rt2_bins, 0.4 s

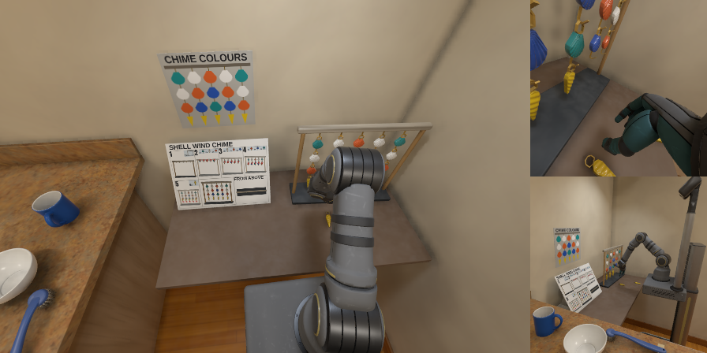R 473 -206 100, 28 -12 -95, -22 -97 5, 19, tips 12 17 104, 13 62 105, 5 37 62. Base. Head -7 49. Camera 17 150 820, 66 -8 -75, -12 -99 0

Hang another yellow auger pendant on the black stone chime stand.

0 119 141 101 150 190 131 193 128 128 128 128 128 128 128 128 128 128 128 128 128 128
